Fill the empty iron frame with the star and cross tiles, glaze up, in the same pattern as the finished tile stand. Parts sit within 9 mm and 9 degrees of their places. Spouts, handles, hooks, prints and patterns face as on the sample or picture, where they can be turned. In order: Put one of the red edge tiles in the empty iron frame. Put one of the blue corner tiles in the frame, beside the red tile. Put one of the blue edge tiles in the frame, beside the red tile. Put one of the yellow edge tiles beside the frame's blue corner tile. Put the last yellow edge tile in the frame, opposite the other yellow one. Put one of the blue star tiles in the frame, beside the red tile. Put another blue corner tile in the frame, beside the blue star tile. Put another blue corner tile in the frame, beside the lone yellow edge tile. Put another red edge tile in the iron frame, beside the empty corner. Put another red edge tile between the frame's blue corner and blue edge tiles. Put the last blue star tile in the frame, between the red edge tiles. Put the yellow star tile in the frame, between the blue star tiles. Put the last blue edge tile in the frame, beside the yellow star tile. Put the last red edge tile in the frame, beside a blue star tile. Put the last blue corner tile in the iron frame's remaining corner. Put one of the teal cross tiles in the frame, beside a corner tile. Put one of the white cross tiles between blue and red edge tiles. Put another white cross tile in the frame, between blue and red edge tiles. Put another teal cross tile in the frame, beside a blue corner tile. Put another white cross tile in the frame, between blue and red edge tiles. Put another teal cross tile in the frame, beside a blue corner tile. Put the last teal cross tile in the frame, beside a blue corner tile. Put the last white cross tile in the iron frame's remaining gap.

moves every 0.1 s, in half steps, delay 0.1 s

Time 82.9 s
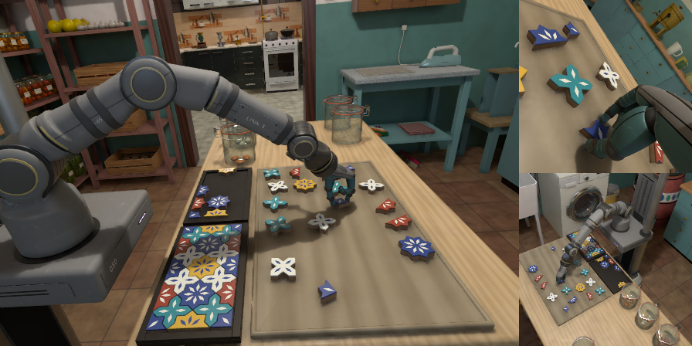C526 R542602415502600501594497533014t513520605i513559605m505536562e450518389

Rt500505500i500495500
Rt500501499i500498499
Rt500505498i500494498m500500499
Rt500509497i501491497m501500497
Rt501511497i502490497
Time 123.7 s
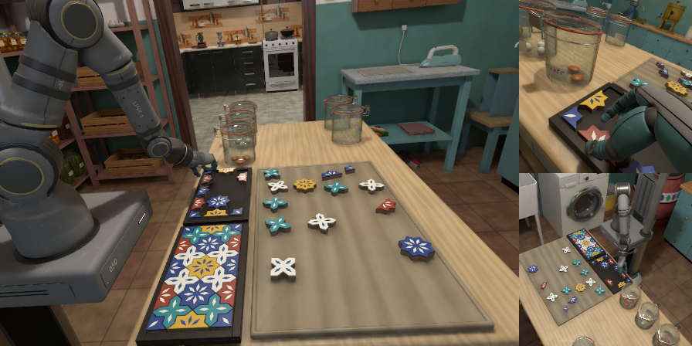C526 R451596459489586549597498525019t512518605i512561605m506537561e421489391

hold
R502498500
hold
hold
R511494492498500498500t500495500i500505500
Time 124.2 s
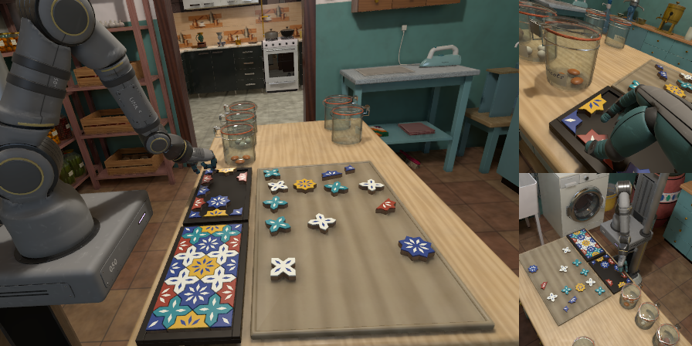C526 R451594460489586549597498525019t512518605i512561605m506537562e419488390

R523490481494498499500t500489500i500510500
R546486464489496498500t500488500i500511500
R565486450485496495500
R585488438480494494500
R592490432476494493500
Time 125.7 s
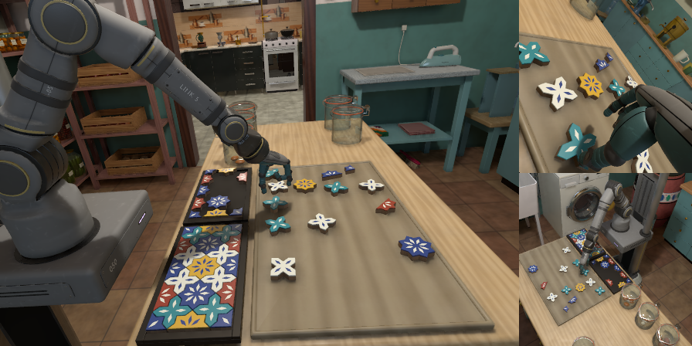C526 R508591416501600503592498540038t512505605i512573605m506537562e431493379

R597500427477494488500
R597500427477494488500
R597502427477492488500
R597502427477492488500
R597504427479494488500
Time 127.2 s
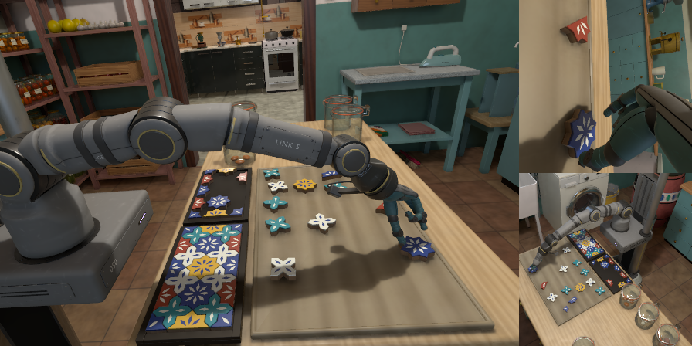C526 R567595371527587460584499554038t512505605i512573605m506537562e457534370

hold
R502498500500500498500
hold
hold
R500506500
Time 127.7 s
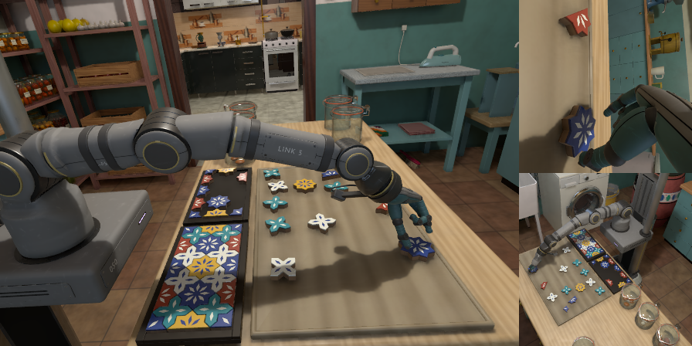C526 R569596370528587459584499554038t512505605i512573605m506537562e458538370

R500516498
R500524498
R500526498
R500522500
R498516500
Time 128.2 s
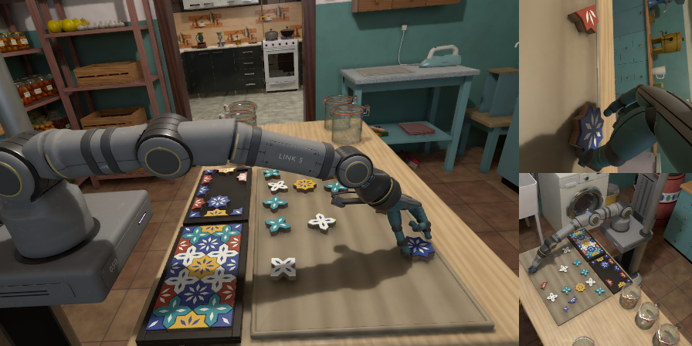C526 R569601370528587459584499554038t512505605i512573605m506537562e458541370

R500506498
hold
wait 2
Rt500504500i500495500
hold
Ri500495500
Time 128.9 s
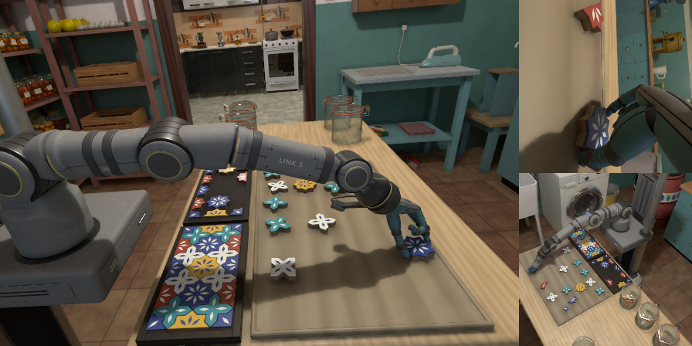C526 R569602370528587459584499554036t512505605i512572605m506537562e458543370

Rt501499500i501499500
Rt501503500i501496500
Rt501508500i501492500m500500498
Rt500511499i500490499m500500497
hold
R500494500t500512499i501489499m500500497
R500486500i501488499
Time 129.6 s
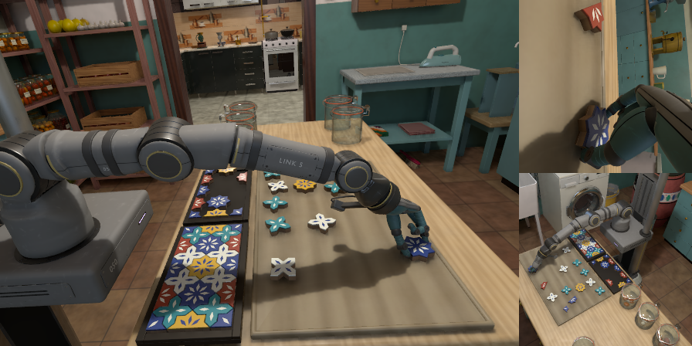C526 R569602370528587459584499554031t513508605i512568605m506537559e458543370

R500474500m500500497
R500460498
R486456509500496500500
R461464530500486500500m500500498
R433474552500476500500
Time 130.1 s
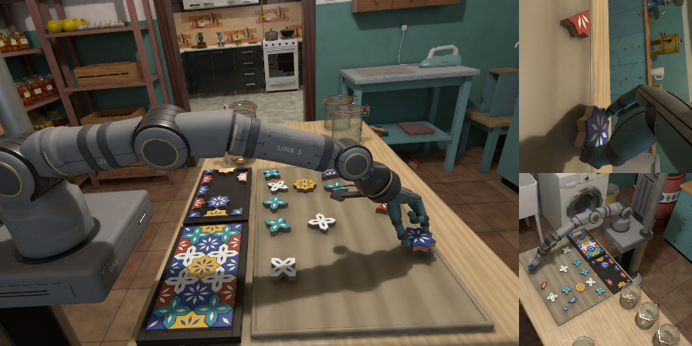C526 R567595371529587459583499555031t513508605i513568606m506537556e458537370

R414482569500468500500
R403488575500464500500m500501498
R400494580500462502500
R400496582500462502500
R400496582500462502500
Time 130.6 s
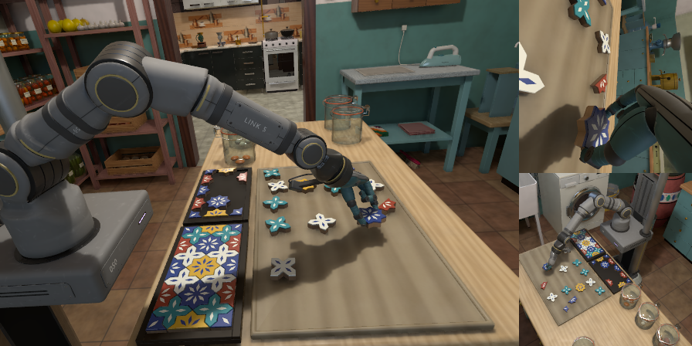C526 R548592387539586467566499575032t513508605i513567606m506538553e449513366

R400496582502462502500
R402498579502462502500
R402500579500462500500
R402500581500462500500
R402500581500462502500
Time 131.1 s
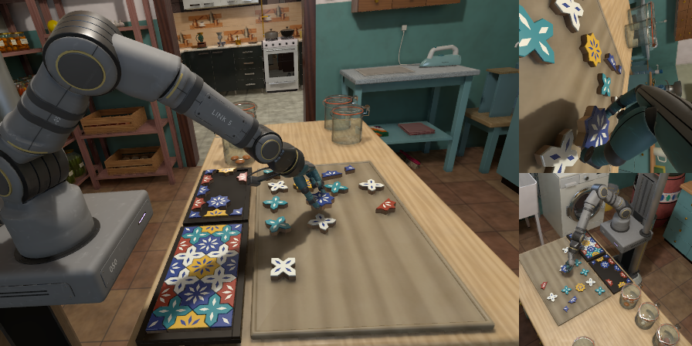C526 R525592406547586480541499591032t513508605i513567606m506538553e441503361

R404500579500464502500
R404500579500464502500
R402502581502462500500
R404502581502462500500
R404504579500462502500
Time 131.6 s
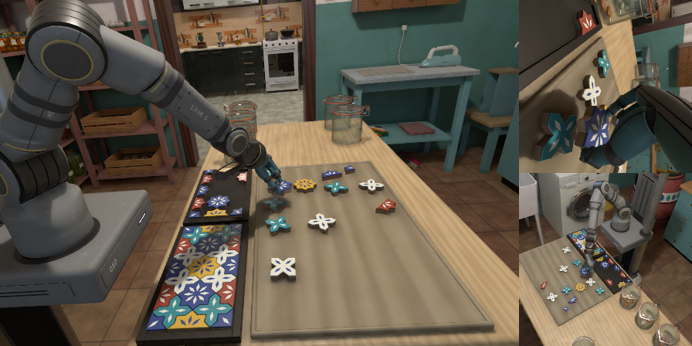C526 R501593427551586496510498599032t513508605i513567606m506538553e437499361

R404504579500462502500
R403504577500462502500
R405506577500464500500
R405506577500464500500
R413508573500466500500
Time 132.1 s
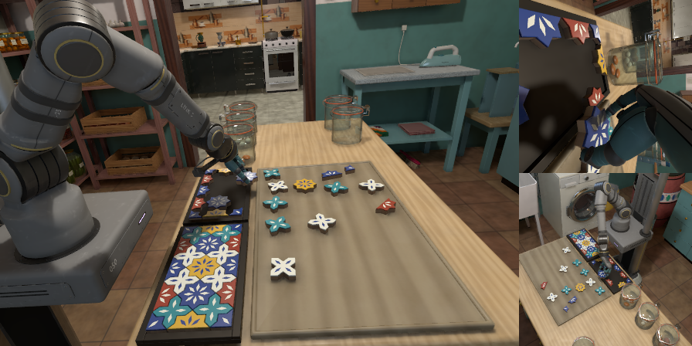C526 R481594444550586509483499599032t513508605i513567606m506538553e437498364

R425508562500470502500
R443508549500476502500
R460508533502484502500
R475508517502490500500
R489506506500496500500
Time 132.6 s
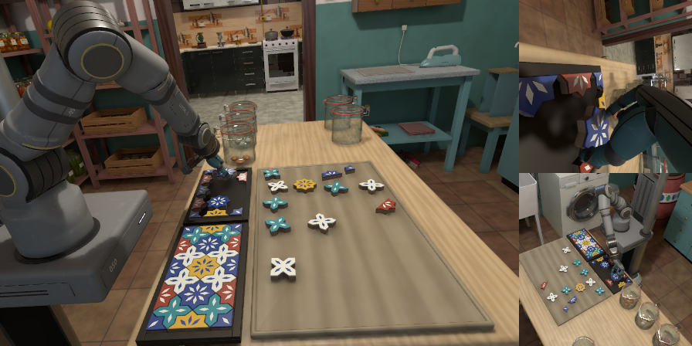C526 R466596457546587519464498593032t513508605i513567606m506538553e440500370

hold
hold
hold
R500500498
R500506500
R498514500500502500500
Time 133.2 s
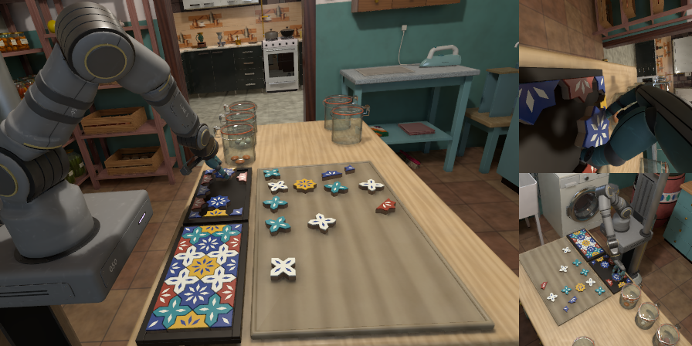C526 R465597458546587520463499593032t513508605i513567606m506538553e440500371

R500518500
R500518498
R500514498
R500508498
R500502500
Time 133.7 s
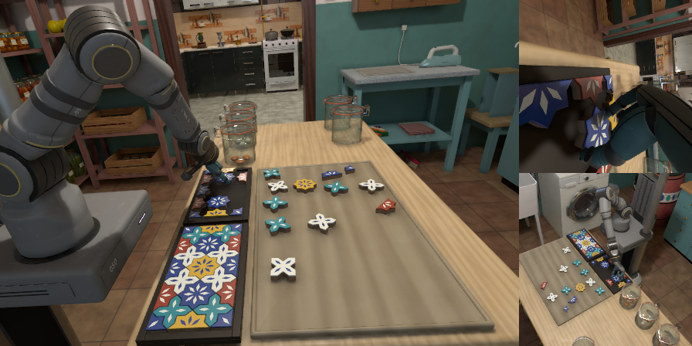C526 R465601458546587519464499593032t513508605i513567606m506538553e441501374

hold
hold
R500500498t500506500i500494500
Rt500501500i500499500
Rt500499500i500501500
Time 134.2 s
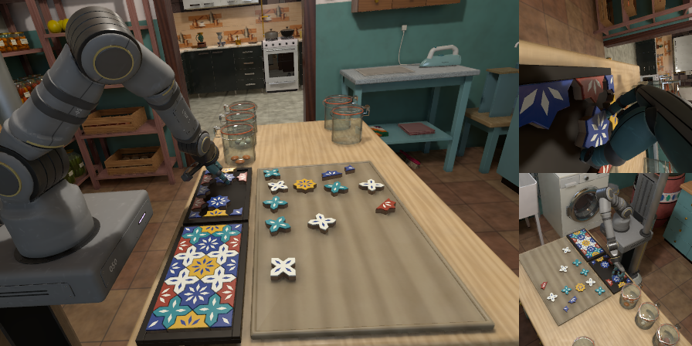C526 R465602458546587519464499593032t513508605i513568606m506538553e441501375

Rt500498500i500501500
Rt500498500i500502500
Rt500497500i500503500
Ri500504500
Rt500499500m500499504
R502494498t500501500m500500505
R502486498t500501500m500500505
R500476498m500500505
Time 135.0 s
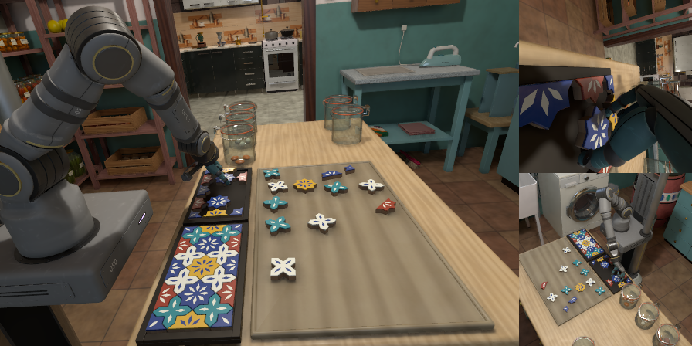C526 R465601458546587519464499593038t513504605i512573606m506537557e441501375

R500466500m500499504
R513462495500504502500m500499503
R537462490498514509500m500500502
R560468484497524515500
R575476478496530519500
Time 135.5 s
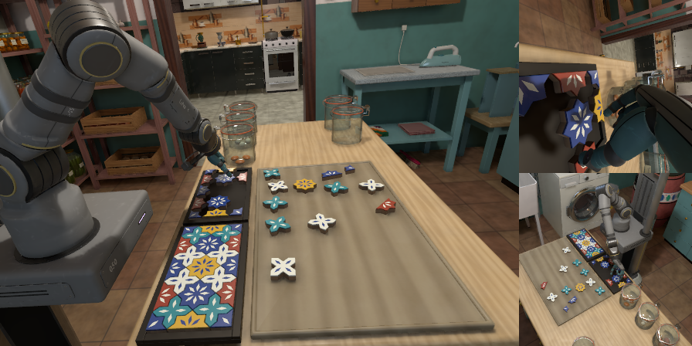C526 R469594457544588516469499595037t513505605i512573606m506537562e439499370

R583484477496534521500
R587490476496534521500
R589494476498536521500
R589496474498536521500
R589498474500536520500
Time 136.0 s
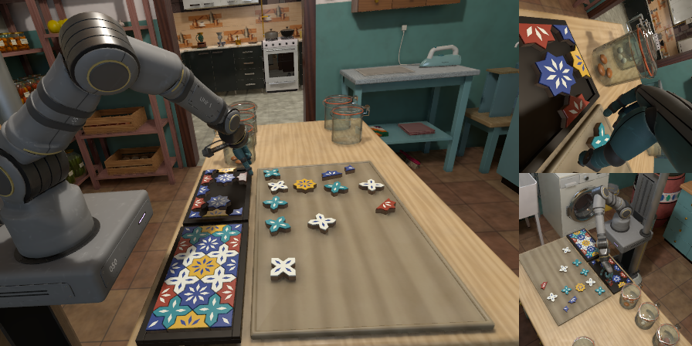C526 R490591451530595502499498600038t513505605i512573606m506537562e444505366

R589498476502534520500e520526510
R589502474502534520500
R589502474504534522500
R587506474504534522500
R585508475506534519500
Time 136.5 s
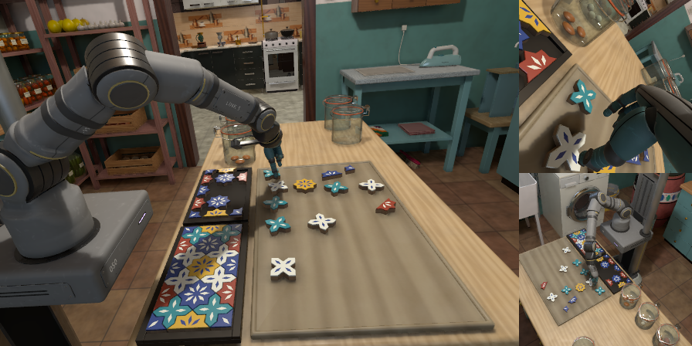C526 R508592445514599498524498597038t513505605i512573606m506537562e448511368

R575510477505532515500
R563512479507526513500
R548514484506520509500
R533516489504512507500
R519512494501508504500
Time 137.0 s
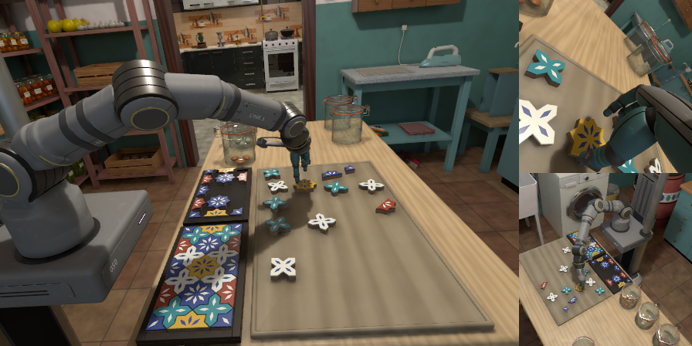C526 R522595441502600501544498590038t513505605i512573606m506537562e453520371

hold
hold
hold
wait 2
R500506498
R500516498
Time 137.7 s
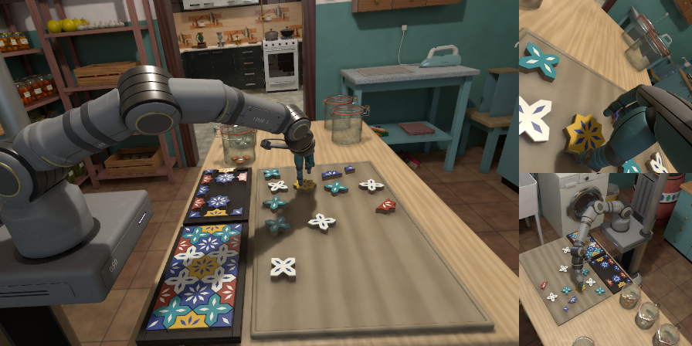C526 R524596440501600501546499589038t513505605i512573606m506537562e454522372

R500524498
R500526500
R500522500
R500516498
R500508498
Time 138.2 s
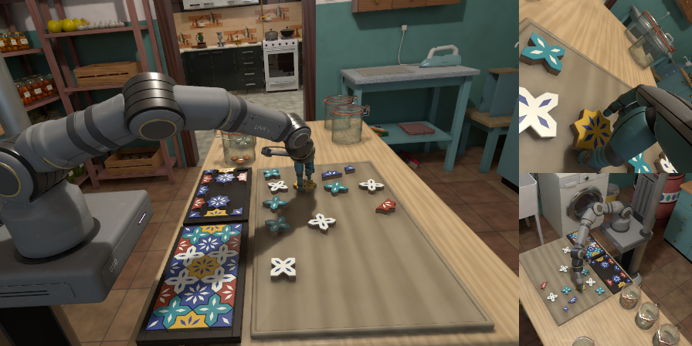C526 R524601440501600501546499589038t513505605i512573606m506537562e455525373

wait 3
Rt500504500i500497500
hold
Rt500504500i500497500
Rt500504500i500497500
Rt500499500i500497500
Rt500502500i500498500
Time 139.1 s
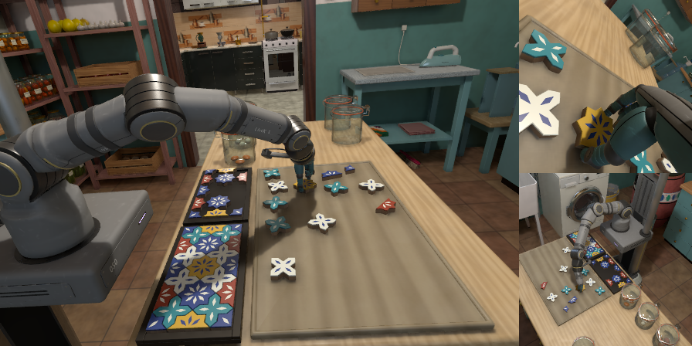C526 R524602440501600501546499589033t513508605i512570606m506537562e455526373

Rt501506500i501494500m500500498
Rt501511499i501491499m500500497
R500494498
R500486498t500512499i501489499m500500497
R500472498t500512499i501488499
R500460500m500500497
R484454499502498500500
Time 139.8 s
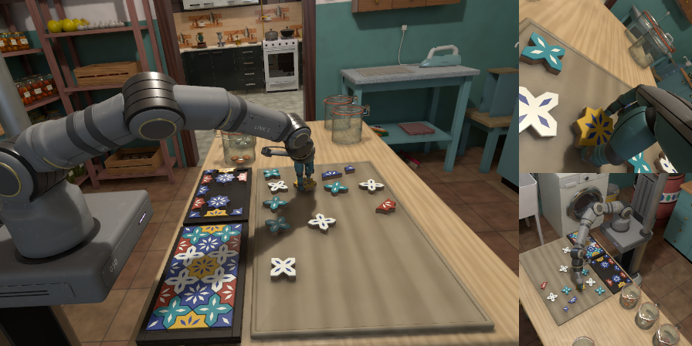C526 R524599440501600501546499589031t513510605i513569605m506537558e455524372

R455458499
R422470498500498500500m500500498
R398482500500498500500
R385492499500496500500
R382496500t501512499m500501498
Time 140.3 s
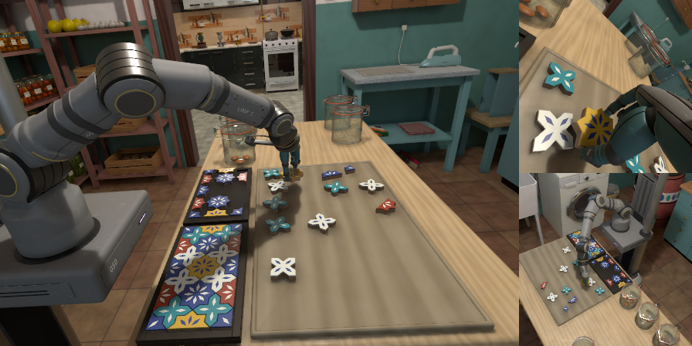C526 R512592440501600502545498589031t513510605i513569605m506537555e449512368

R382500500500496502500
R382504500498496502500
R384506499498494502500
R387508499
R400510500500496502500
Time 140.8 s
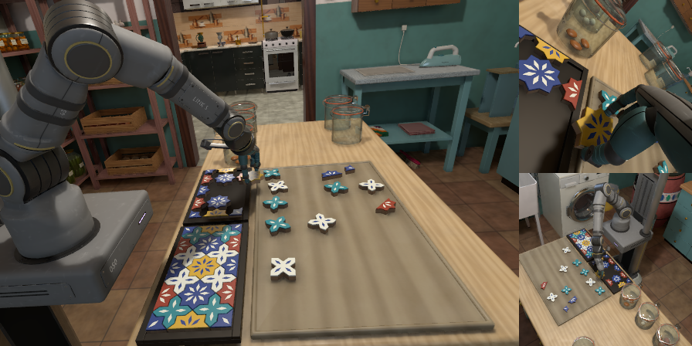C526 R482593441501600501542498591031t513510605i513569606m506538553e435496366

R416512499
R439512500
R459514498500498500500
R477510499
hold
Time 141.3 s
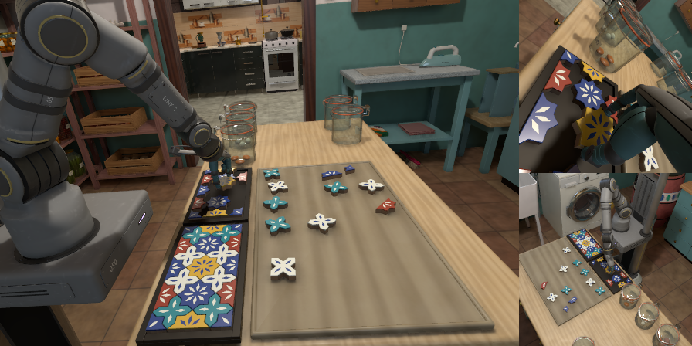C526 R466596441501600501540498591031t513510605i513569606m506538553e431493368

hold
hold
R500502500
R500508498
R500516498500502500500
R500520498
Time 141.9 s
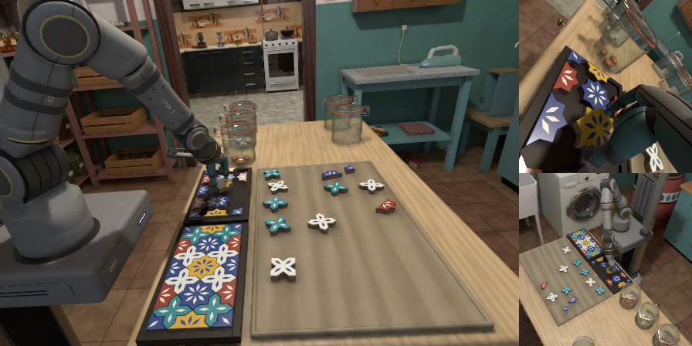C526 R465598441501600501540498592031t513510605i513569606m506538553e432493369

R502520498
R502516498
hold
hold
hold
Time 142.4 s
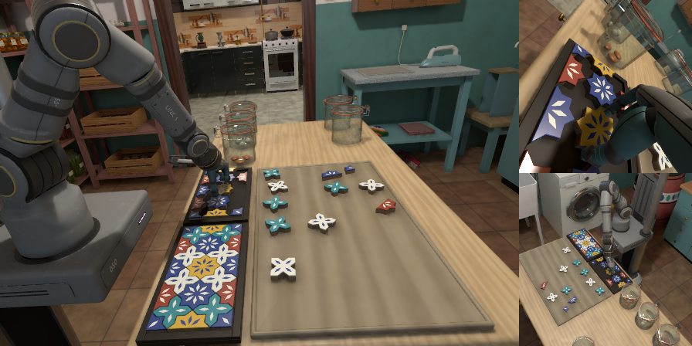C526 R465601441501600501541498591031t513510605i513569606m506538553e434494371

R500500500t501509499i500492499
Rt500503500i500497500
Rt500499500i500501500
R500498498t500499500i500501500
Rt500498500i500502500
Rt500498500i500502500
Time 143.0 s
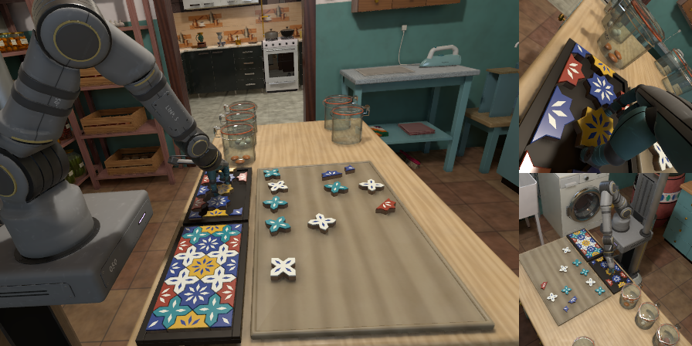C526 R465601441501600501541498591035t513507605i513572605m506538553e434494371

Rt500497500i500503500
Rt500497500i500502500m500499503
Rt500498500m500499506
R500492498m500498506
R500482498m500500505
R502470498m500500504
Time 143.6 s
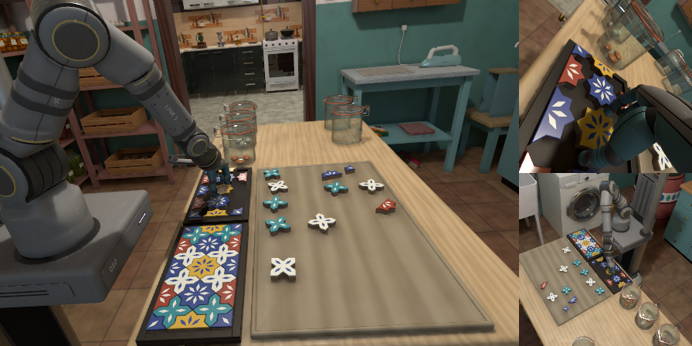C526 R465601441501600501541498591037t513505605i513574605m506536559e433494371

R507464496
R532466487500508500500
R560470473502516500500
R588480462502524500500
R603486454502528500500
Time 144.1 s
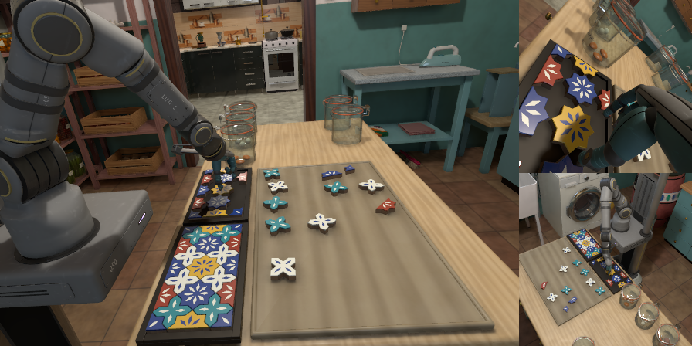C526 R472594438501600502546498589038t513505605i513574605m506537562e430492367

R611490453502530500500
R610492451502530500500
R612492450502530498500
R611494453502530498500
R609494453502530498500
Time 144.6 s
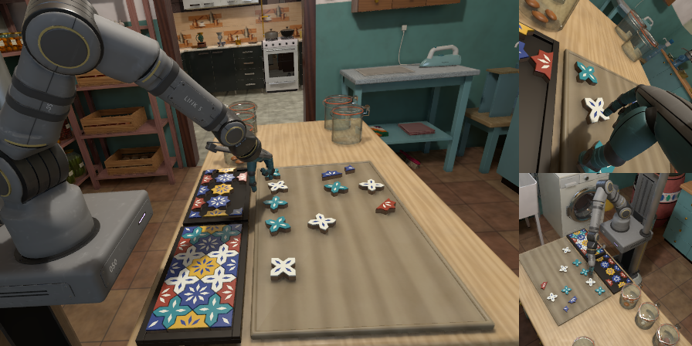C526 R500591426502600503568496574038t513505605i513574605m506537562e436497365

R603494456502528498500
R590494459500526498500
R573494469500520498500
R550494477500514498500
R534494485502510498500
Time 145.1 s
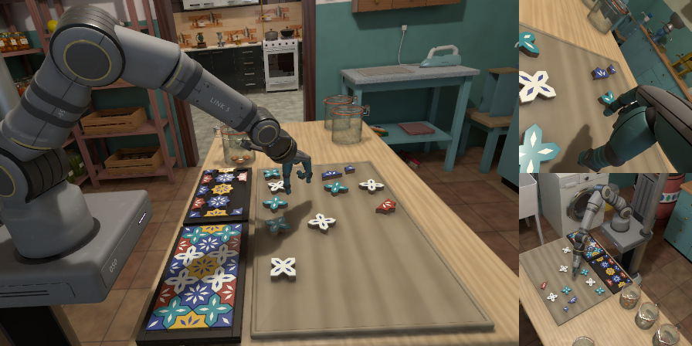C526 R518590418503600503579496561038t513505605i513574605m506537562e440501367

R516496491
R507498496
hold
hold
hold
B500503500
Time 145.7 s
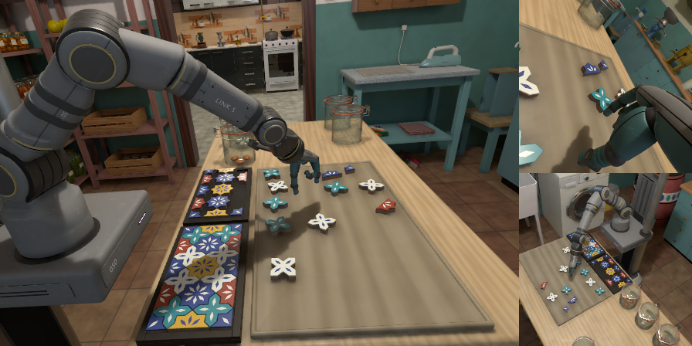C526 R522590417504600503581495558038t513505605i513574605m506537562e441502368

B500512500
B500526500
B500539500
R499500504498500500500 B500550500
B500558500
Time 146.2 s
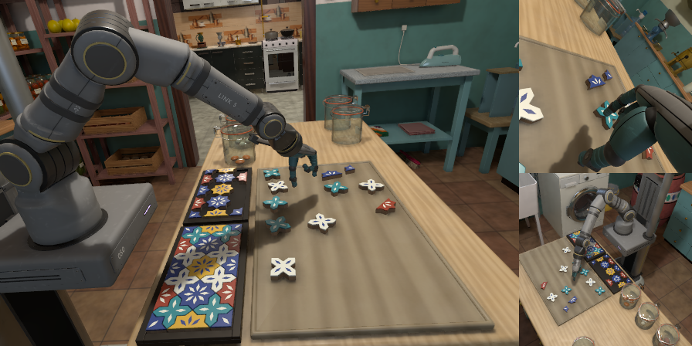C526 R522590431504600503581495558038t513505605i513574605m506537562e442502383

B500564500
B500565500
B500563500
B500558500
B500551500
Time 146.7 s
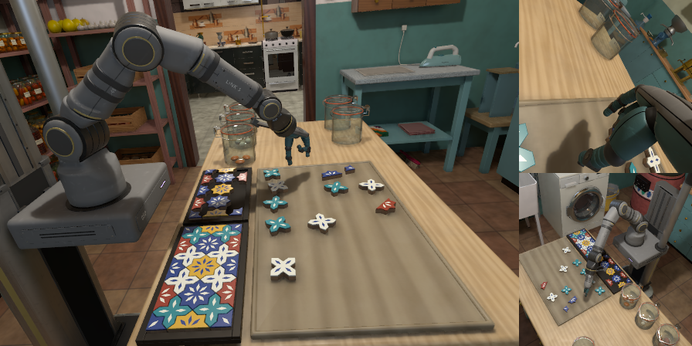C526 R522590462504600503581495558038t513505605i513574605m506537562e442502410

B500541500
B500528500
B500514500
hold
hold
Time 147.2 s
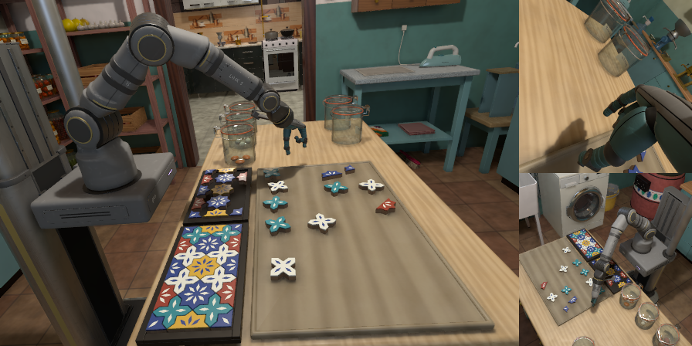C526 R522590477504600503581495558038t513505605i513574605m506537562e442502428

hold
hold
hold
hold
R508494490500504500500t500502500i500498500
R518488480500508500500t500504500i500496500
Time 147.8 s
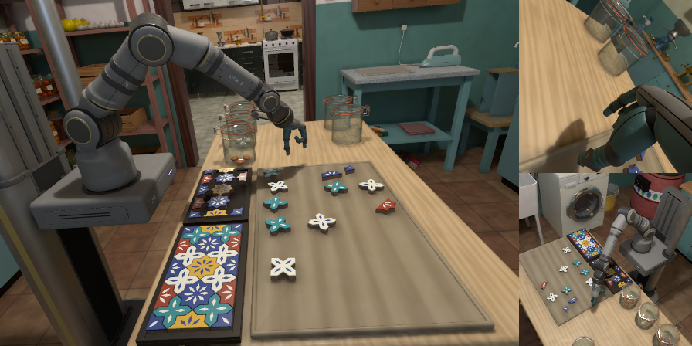C526 R522590477504600503581495558038t513505605i513574605m506537562e442502428

R539490459500518502500t500501500i500499500
R557498439498528502500t500502500i500498500
R574510422498536502500t499500500i500501500
R579518416498538502500t499500500
R572524422498536502500t500499500
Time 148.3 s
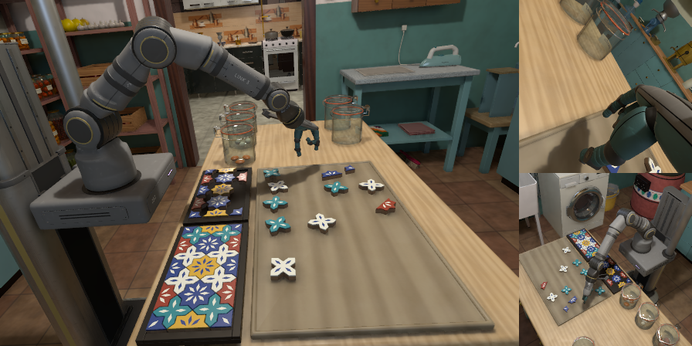C526 R532589467503600502590497544034t513507605i513571605m506537562e444504430

R559528437498528502500
R539528459498520500500
R521524475
R508514490
R503504495500502500500
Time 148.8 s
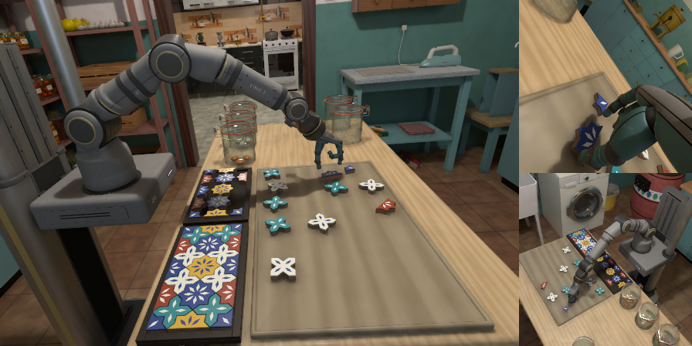C526 R544596454501600500597499525035t513506605i513572605m506537562e451513432

hold
hold
hold
R500506498
R500516498502500498500
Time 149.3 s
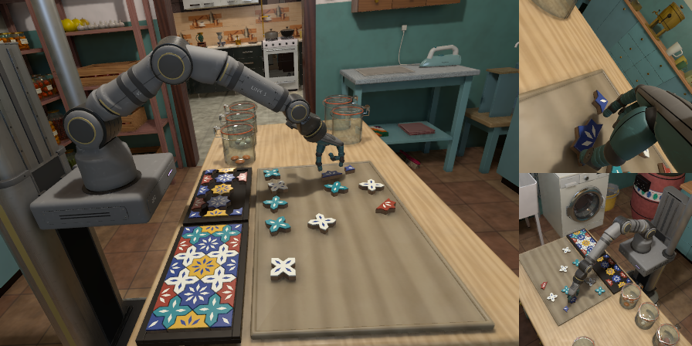C526 R545596454501600500597499524035t513506605i513572605m506537562e451513432

R500524498
R498528498
R500522500
R500516500
hold
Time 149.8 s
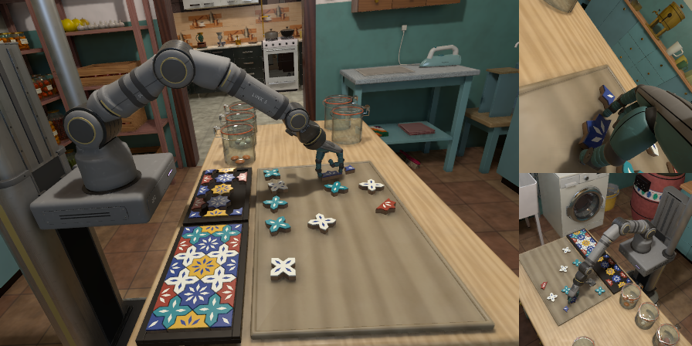C526 R545601454502600501597498524035t513506605i513572605m506537562e452515432

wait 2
Rt500502500i500498500
Rt500504500i500496500
Rt500504500i500496500
Rt500504500i500495500
Rt500504500i500495500
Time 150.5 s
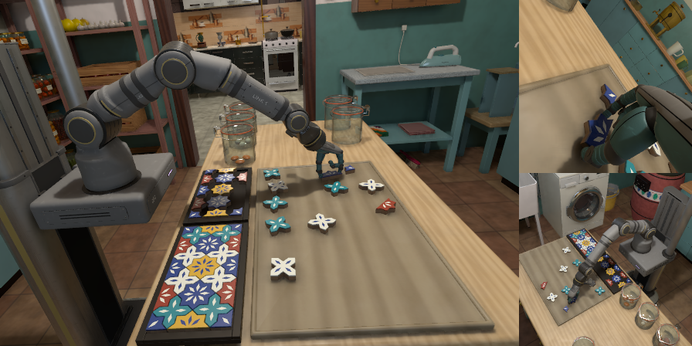C526 R545602454502600501597498524029t513510605i513567606m506537562e452516432

Rt500499500i500498500
Rt500503500i500497500
Rt501508499i501493499m500500498
Rt501512499i501490499m500500497
R500492498
R500480498t501512498i501488498m500500497
R500466498t500512498
R496458499500498500500m500500497
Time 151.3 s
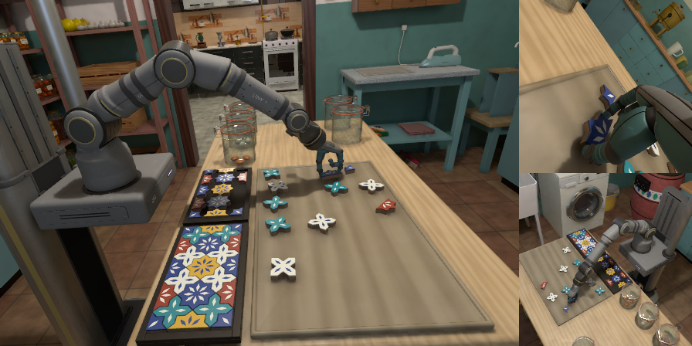C526 R545601453502600501597498524027t513512605i513566606m506537559e452515432

R478460494500488500500
R459468490500476500500
R440480486500466502500m500500498
R430486486500460502500
R425492485500458500500
